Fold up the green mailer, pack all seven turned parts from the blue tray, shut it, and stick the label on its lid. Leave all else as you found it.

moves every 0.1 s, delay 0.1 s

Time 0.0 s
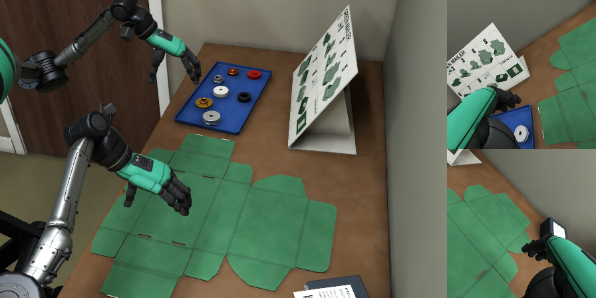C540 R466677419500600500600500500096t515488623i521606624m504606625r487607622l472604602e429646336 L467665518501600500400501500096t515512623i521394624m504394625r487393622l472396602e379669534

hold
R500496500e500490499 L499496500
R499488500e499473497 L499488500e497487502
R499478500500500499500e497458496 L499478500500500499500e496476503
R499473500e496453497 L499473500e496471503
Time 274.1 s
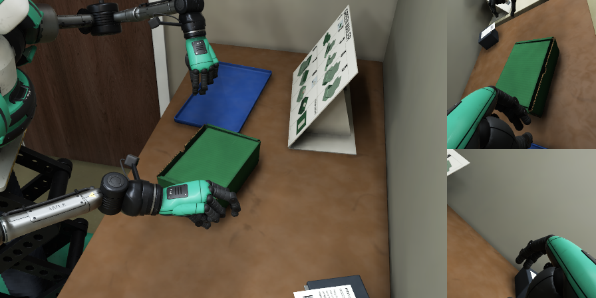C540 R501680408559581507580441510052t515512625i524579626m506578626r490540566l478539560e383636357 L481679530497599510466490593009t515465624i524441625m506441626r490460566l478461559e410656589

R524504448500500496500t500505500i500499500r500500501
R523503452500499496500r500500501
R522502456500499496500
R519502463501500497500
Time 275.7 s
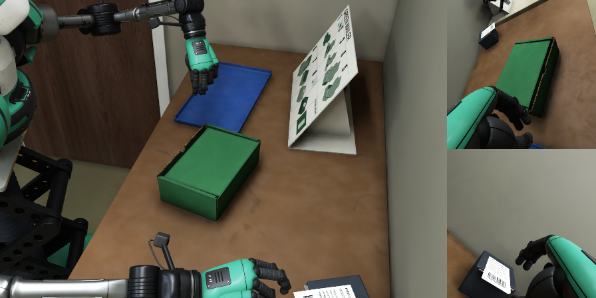C540 R520683369566575510574434510044t515517624i524576626m506576626r490540566l479539560e387658361 L481679529497599510466490593009t515465624i524441625m506441626r490460566l478461559e410656589

R500499500
hold
Rt500501500i500499500m500499500
R502505502501499495500t500502500
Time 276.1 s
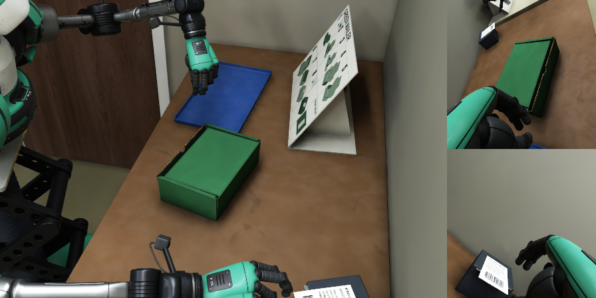C540 R520683368566575509574433510044t515517624i524576626m506576626r490540566l479539560e387658361 L481679529497599510466490593009t515465624i524441625m506441626r490460566l478461559e410656589

R504514503502499488500t500509499i500495499m500495499r500500498l500500499e500563527
R505525502503500484500t500503500i500497500m500497500r500500499l499500500e504582547
R507527502503500481500t500507499i500496499m500496499l500500499e513577562
R511531504503499479500t500498500i500500501m501500500l501500500e527563572
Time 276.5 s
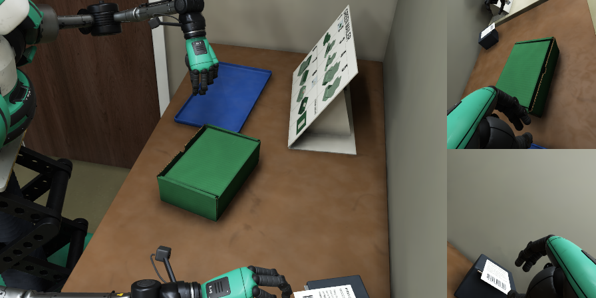C540 R522689369577563512562422509035t515523624i524573625m506573625r490540565l478539559e389685377 L481679529497599510466490593009t515465624i524441625m506441626r490460566l478461559e410656589

R516531506502499479500i501500500r500500501l501500500e538539566
R522523508501500486500i500501500
R525511507
R523503504
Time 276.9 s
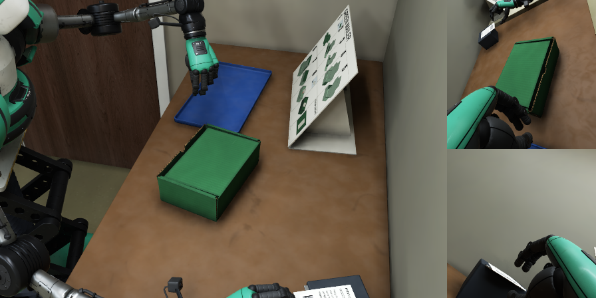C540 R530699371589542515542409507036t515521624i524572625m507572625r490540566l479539559e404694396 L482679529497599510466490593009t515465624i524441625m506441626r490460566l478461559e410656589

R518501503
hold
R503500500
hold
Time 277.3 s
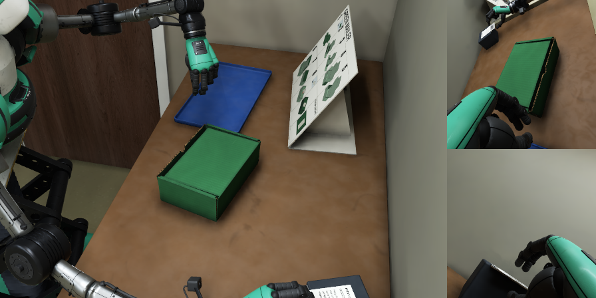C540 R536700373589542514542409507036t515521624i524573625m507573625r490540566l479539559e409691397 L481679529497599510466490593009t515465624i524441625m506441626r490460566l478461559e410656589

hold
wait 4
Rt500503500i500497500m500497500
Rt500504500i500496500m500495500
R500499499t500504500i500496500
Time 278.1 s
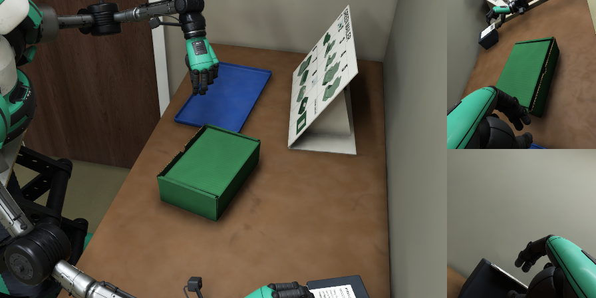C540 R536700372589543514542410507032t515523624i524570625m507570625r490540566l479539559e409691397 L481679529497599510466490593009t515465624i524441625m506441626r490460566l478461559e410656589

Rt500504500i500496500m500495500
Rt500503500i500496500m500495500
Rt500503500i500496500m500495500
Rt500503500i500496500m500495500
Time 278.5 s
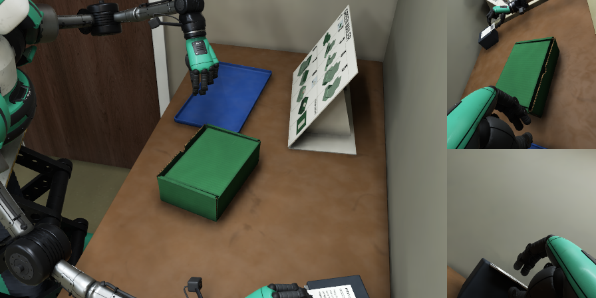C540 R536699372589543514542410507022t515527624i524565625m507564625r490540566l479539559e409691397 L481679529497599510466490593009t515465624i524441625m506441626r490460566l478461559e410656589

Rt500503500i500496500m500495500
Rt500504500i500496500m500495500
Ri500496500m500495500
Rt500504500i500495500m500495500
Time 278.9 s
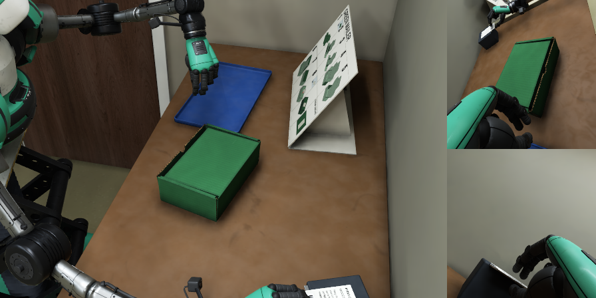C540 R536699372589543514542410507012t516531624i524560625m507557625r490540566l479539559e409691397 L481679529497599510466490593009t515465624i524441625m506441626r490460566l478461559e410656589

Rt499504500i500495500m500495500
Rt499504500i500495500m500495500
Rt500504500i500495500
Rt500504500i500495500
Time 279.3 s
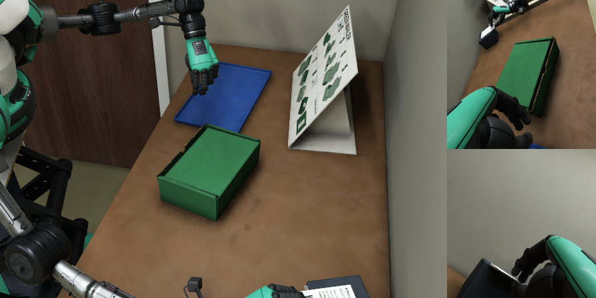C540 R536699372589543514542410507002t515536624i524554626m507552626r490540566l479539559e409691397 L481679529497599510466490593009t515465624i524441625m506441626r490460566l478461559e410656589

Rt500501500i500499500
Rt501504498i499499498m499496498r500500499l500500499
Rt501506498i499498499r500500497l500500497
Rt501507498i499497499m499495498
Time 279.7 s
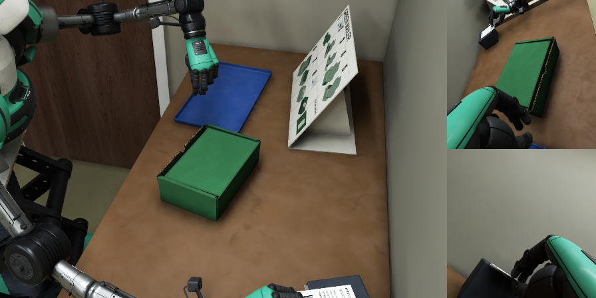C540 R536699372589542514542409507000t515537624i523552625m506551625r490540565l479539558e409691397 L481679529497599510466490593009t515465624i524441625m506441626r490460566l478461559e410656589

Rr500500497l501500497
R499499500i500498499r500500497
Rt500506498r500500497l500500498
Rr500500497l500500498
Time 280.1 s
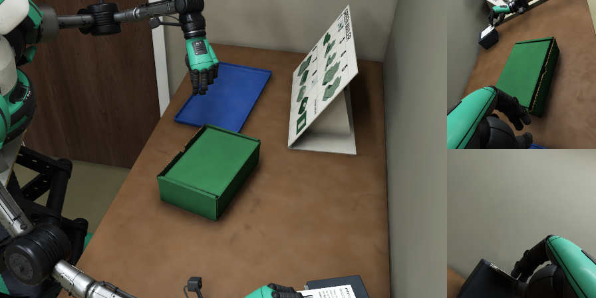C540 R536699372589542514542409507000t515538624i523551625m506551626r491540561l479539555e409691397 L481679529497599510466490593009t515465624i524441625m506441626r490460566l478461559e410656589

hold
hold
R500494500r499501499l500501499
R500488500
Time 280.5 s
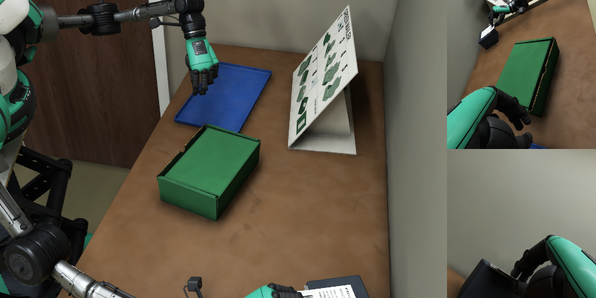C540 R536699372589542514542409507000t515538624i523551625m506551626r490540559l479539553e409691397 L481679529497599510466490593009t515465624i524441625m506441626r490460566l478461559e410656589

R498483500
R496481500r500501499l500501499
R494479499
R493475498500500501500
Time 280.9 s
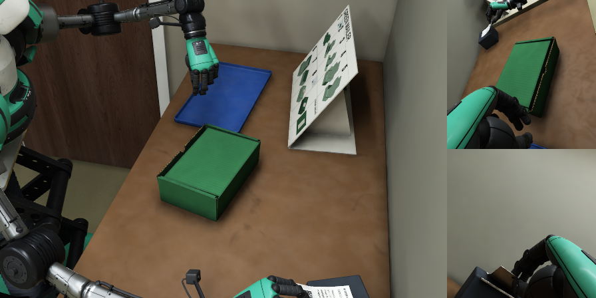C540 R535691372589543514542410507000t515539623i523551625m506550625r490541558l478541552e406691394 L481679529497599510466490593009t515465624i524441625m506441626r490460566l478461559e410656589

R492473498t500504499r500502499
R490472499500500501500
R489474504500500501500
R489477510500501501500e482496484
